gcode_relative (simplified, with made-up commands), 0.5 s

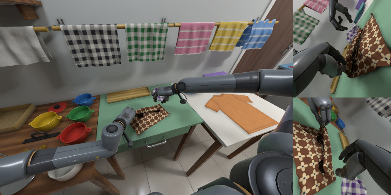R 578 -253 875, 29 6 -96, 52 83 21, 28, tips 17 25 124, 26 69 125, 6 69 124, -13 40 66. L 535 -42 840, 63 -1 -77, -53 72 -44, 0, tips 17 -44 121, 25 -58 125, 6 -54 123, -14 -43 56. Base. Head -17 40. Camera 131 -25 1318, 73 -23 -64, -30 -95 0

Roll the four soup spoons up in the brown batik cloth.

T1 G91 G1 X0.0 Y0.0 Z0.0 A0.0 B0.0 C0.0 S27.8
T2 G91 G1 X-8.6 Y-1.6 Z-21.9 A2.8 B-2.1 C-2.8 S0.0
